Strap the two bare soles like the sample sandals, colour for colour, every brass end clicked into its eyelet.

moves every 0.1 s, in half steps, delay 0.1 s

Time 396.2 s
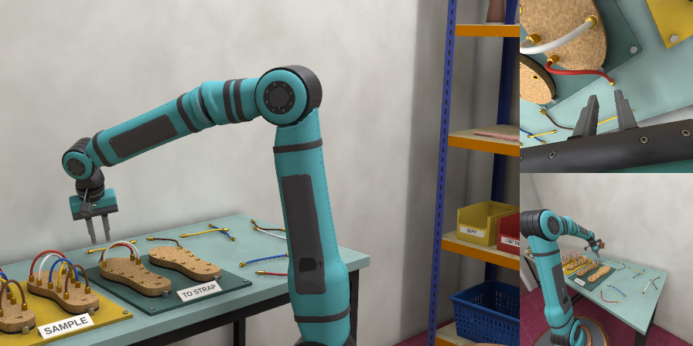C512 R399640682503594534409517461024

R498532506516470504500
R502518505509484504500
hold
hold
hold
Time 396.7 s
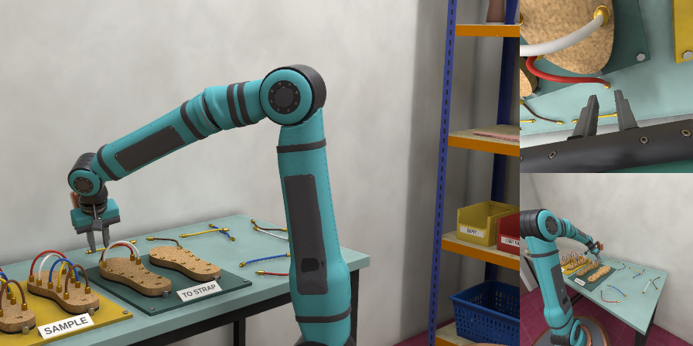C512 R399643682497592539413517453024

hold
hold
hold
hold
R504496502
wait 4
R502506496
R501518498
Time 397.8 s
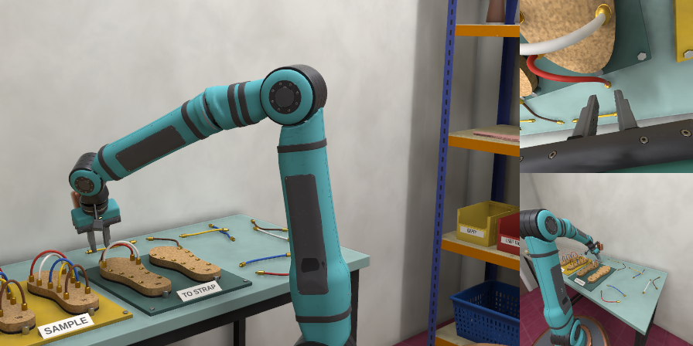C512 R399643683497592539413517453024

R500536504502498501500
R499548511
R499546515501498503500
R501538514
R500524512
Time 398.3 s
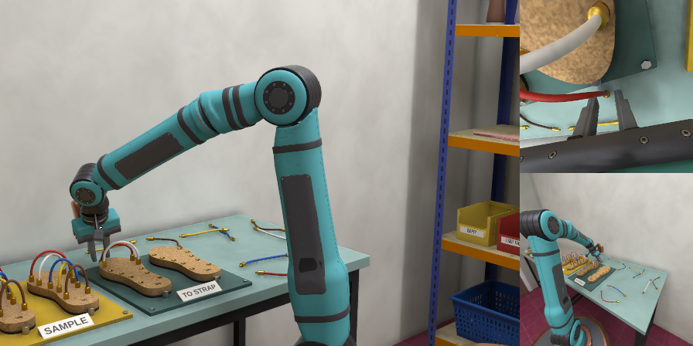C512 R398652685496592539414517453024

R502514505
R501506503
hold
hold
R503498499500500500476
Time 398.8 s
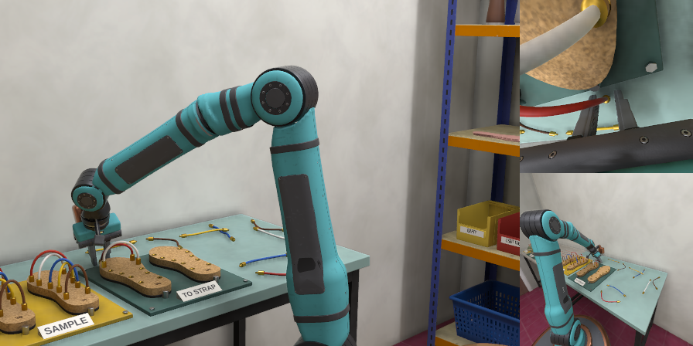C512 R398653685496592539414516453024

hold
hold
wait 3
R503492499500496500500
R503486499498490499500
R502474496495478497500
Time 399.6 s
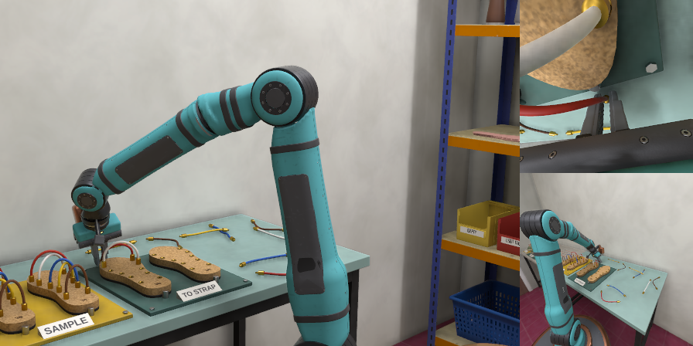C512 R398652685495592539415517450010

R504462493490462497500
R509452482486442492500
R514446468482424490500
R520448459483410486500
R519452455483402483500
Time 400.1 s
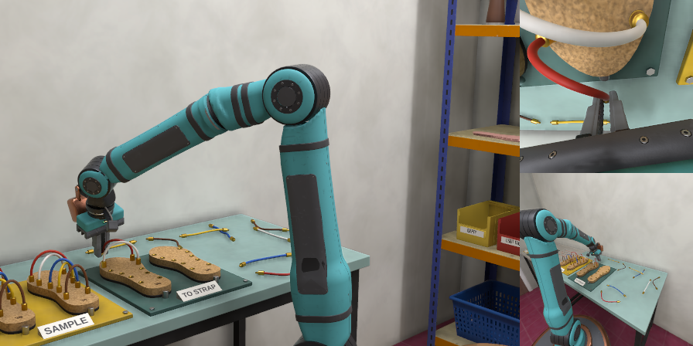C512 R400645681488595528439516423010

R521456455484398480500
R518460457486398476500
R520462459489398474500
R518464460491396473500
R519464461497396472500
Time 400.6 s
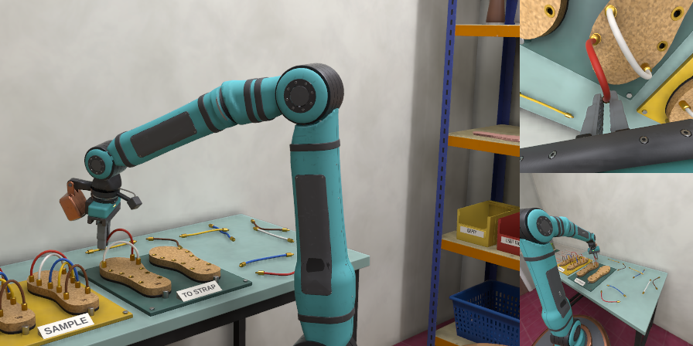C512 R403638673490599512502513401010

R519464462498396474500
R518466462504396474500
R518466464508396475500
R518466462512396475500
R517466463515398477500
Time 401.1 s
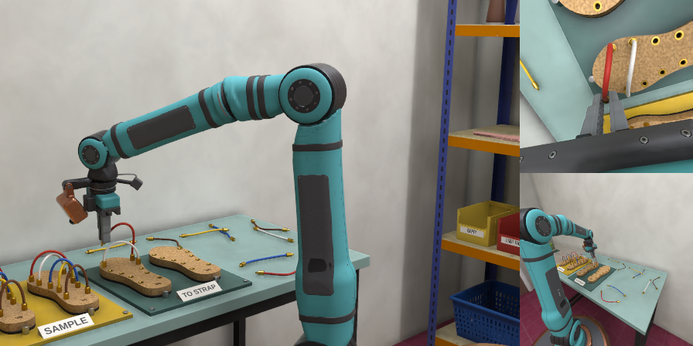C512 R406631666500599513571509430010

R517468462518398479500
R518468463521398482500
R520470461523398485500
R520472458524398489500
R520482458525398492500
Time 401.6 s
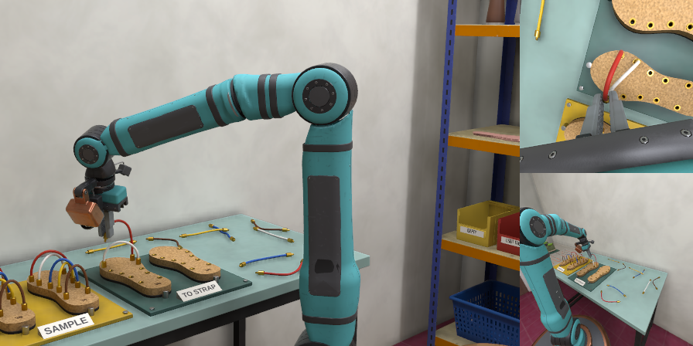C512 R409626658498596527599505490010

R519494458526398496500
R517516465528398499500
R513538475528398503500
R508556485525398508500
R506564491523404511500
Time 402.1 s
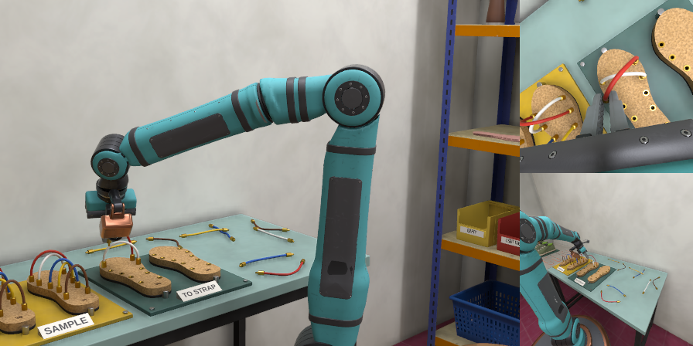C512 R412631653476591535584501555010

R505558496519420511500
R504548498516438509500
R503534497509460505500
R501522499506476503500
R502510499503488503500
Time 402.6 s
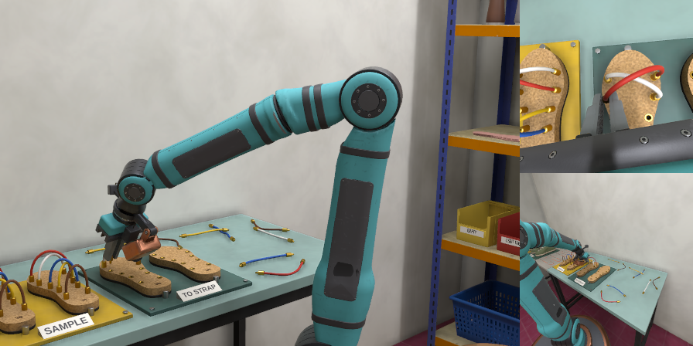C512 R412640653460587531560499580010

R503504500501494502500
hold
hold
R502498499
hold
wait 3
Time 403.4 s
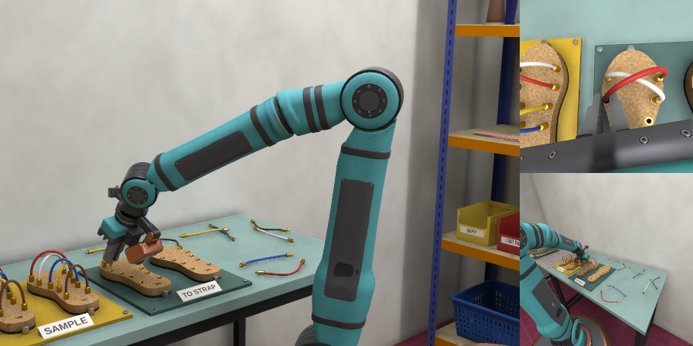C512 R412640653459586530559499581010

R500498497
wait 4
R501504502501500502500
R501510502
R501514502
R501514502501500502500
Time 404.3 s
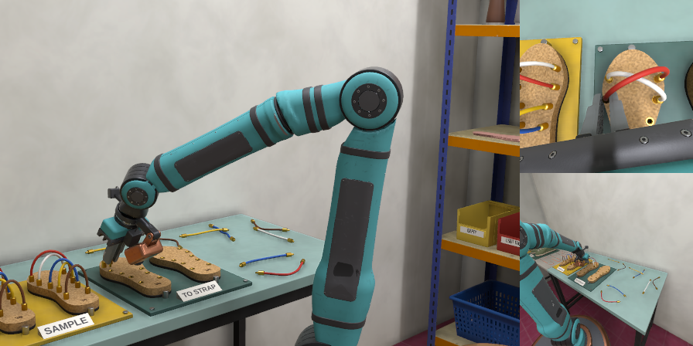C512 R412642653459586531559499581010

R500516500
R500518500
R500520500
R500522500
R500524500
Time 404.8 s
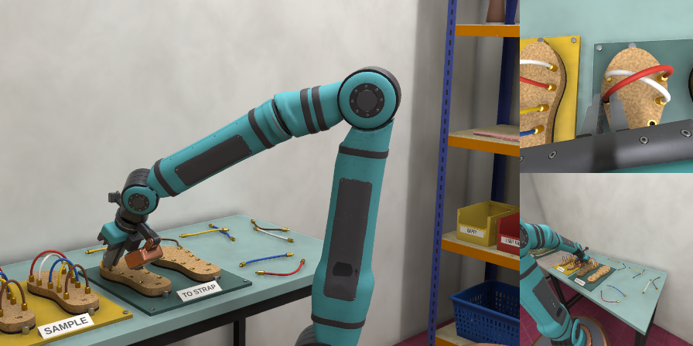C512 R412643653458585531559499581010

R498522501
R498524501
hold
R497526502
R497526502
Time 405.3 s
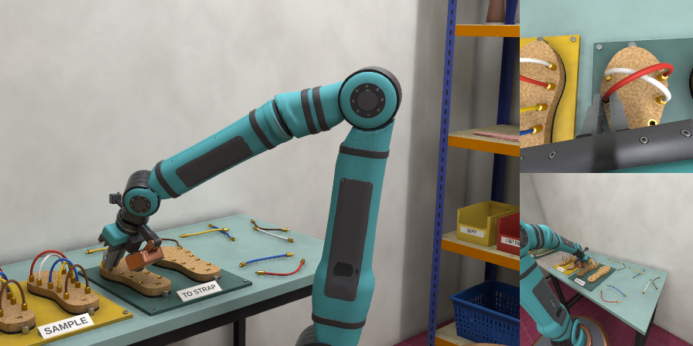C512 R412644653457585532559499581010

R497528502
hold
R497528502
R497530502
hold
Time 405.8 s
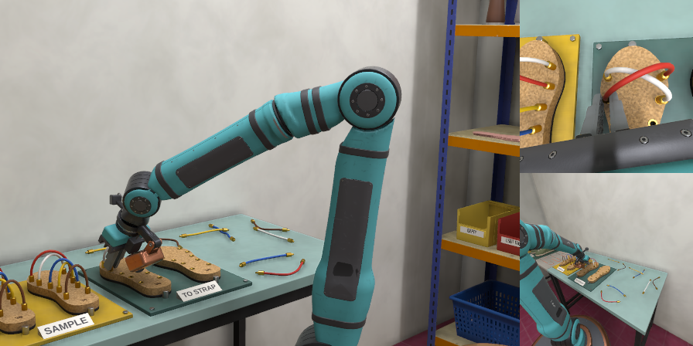C512 R412645653457585532559499581010

hold
hold
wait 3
R498516501
R498508501
R500500500
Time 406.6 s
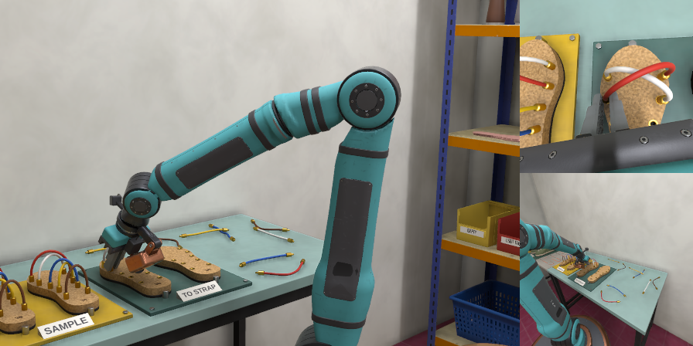C512 R412645653458585531559499581010

R500494500
hold
hold
hold
hold
R500492500501500502514
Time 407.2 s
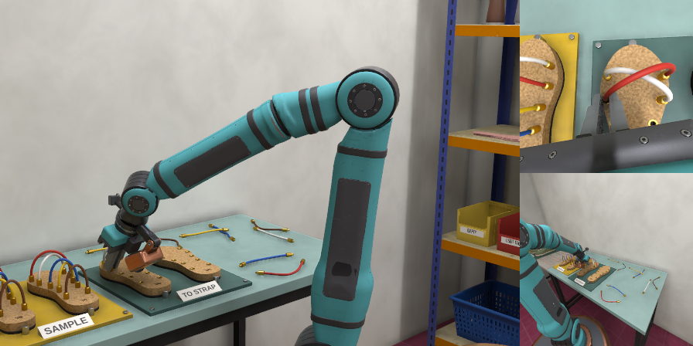C512 R412645653459586531559499581010

hold
hold
hold
R504496499500500500500
R506492498
R511478495496506495500
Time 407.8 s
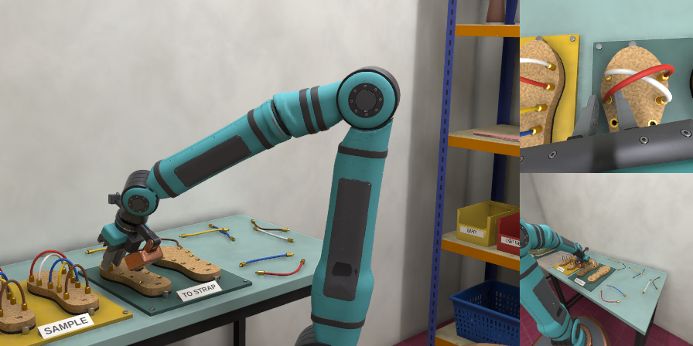C512 R412644653459586531559499581024

R515460489493514490500
R515440489483530480500
R511424494469550469500
R504418505455566461500
R497422511445578458500
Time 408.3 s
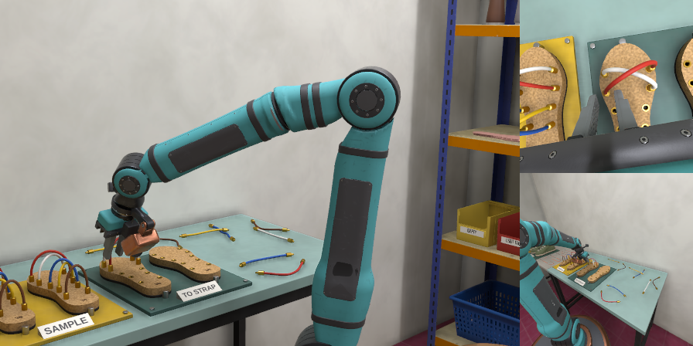C512 R414634652476594526574500567024

R490436523437582462500
R484456533432586468500
R480476544429586475500
R476492551429588482500
R476502553428588491500
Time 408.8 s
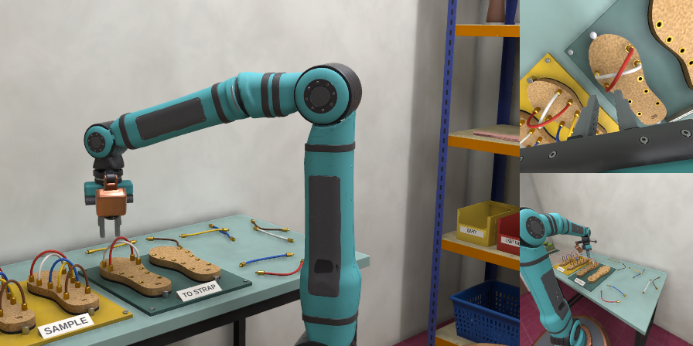C512 R411626658501599489598501518024

R476508553429588499500
R477510553431588510500
R477512553435590518500
R475514557439592525500
R474516560445594531500
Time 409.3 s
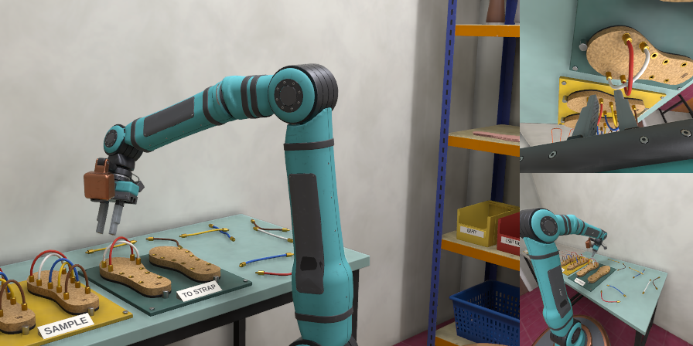C512 R406629668478585451592500460024

R472518565452596534500
R468522572461600537500
R460530589473596531500
R449540610486586520500
R440548631494564511500
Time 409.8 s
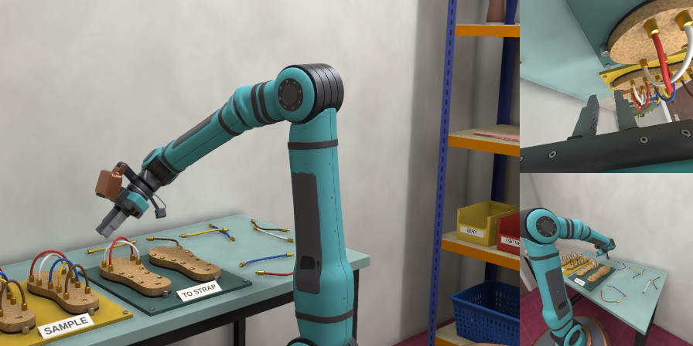C512 R399633682434563460551499414024

R432556646500540504500
R434552641
R442546623
R459534589
R476526551
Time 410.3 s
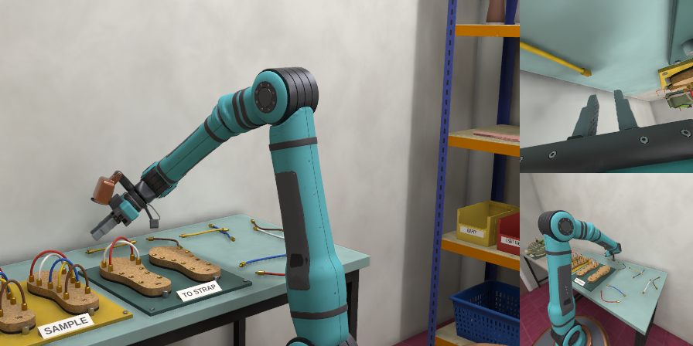C512 R387643707427562472536499407024

R490518522
R497512507
hold
hold
hold
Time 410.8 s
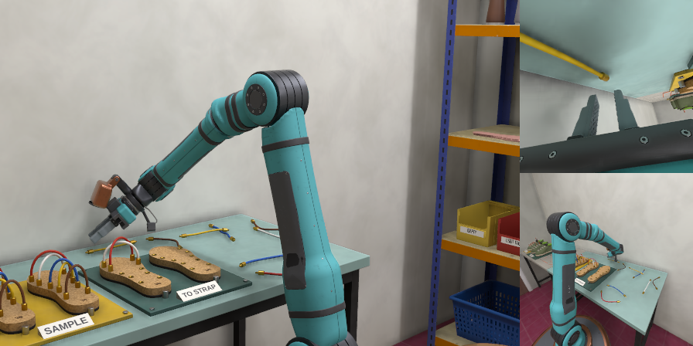C512 R386646710426562472536500407024

hold
R500504496
R498512495
R496526494500498500500
R498536495
R499536497
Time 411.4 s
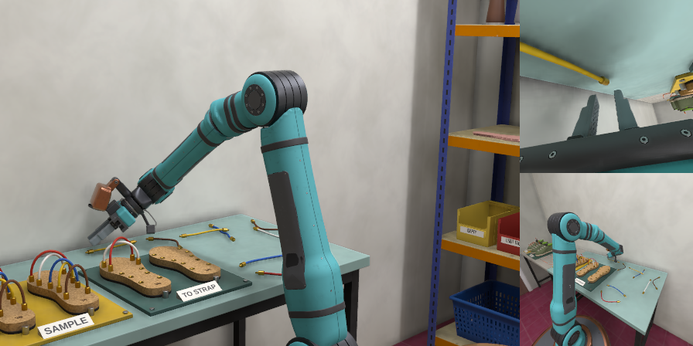C512 R385649709427562472536500407024

R501530498500498500500
R501520498
R503512499
hold
hold
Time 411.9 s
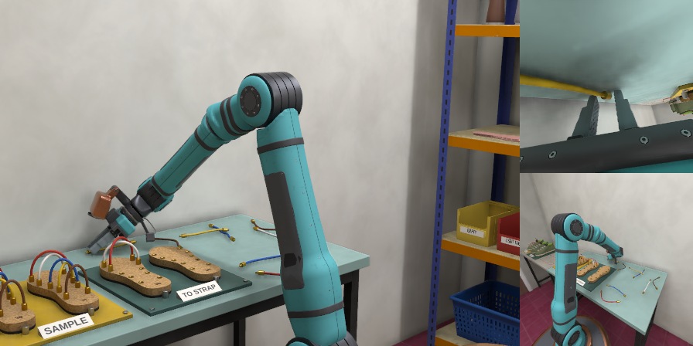C512 R385654709427562471537500407024

hold
R501498498500500500476
hold
hold
hold
hold
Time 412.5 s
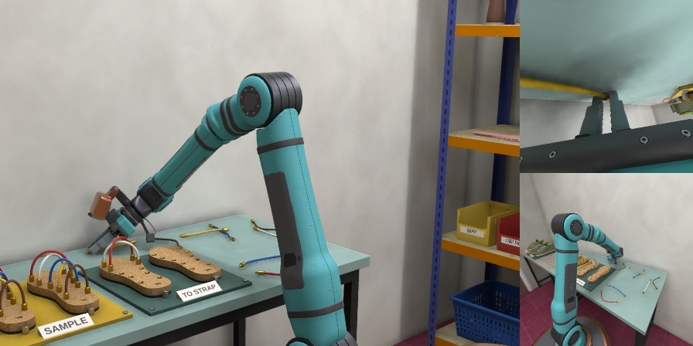C512 R385654709427562471537500407011

hold
R501492498
R501484498500502500500
R503468499500504500500
R503452499500510500500
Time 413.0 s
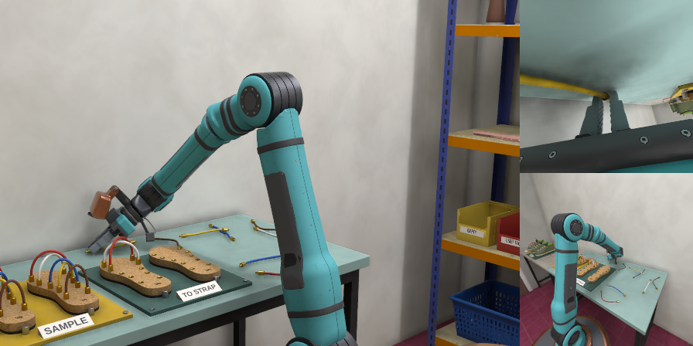C512 R385652709427562471536500407011

R502426501501524496500
R500406500503542493500
R501394498506560489500
R503396497506570487500
R505408497505574487500
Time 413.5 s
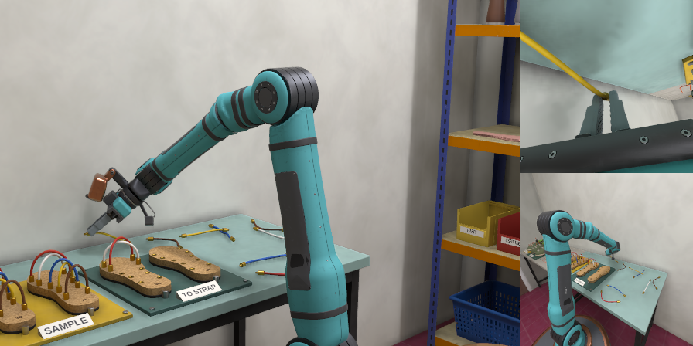C512 R385637709425566492511500401011

R504420498503570488500
R502432498502564490500
R502440498501558490500
R502446498500554490500
R503450495500552490500
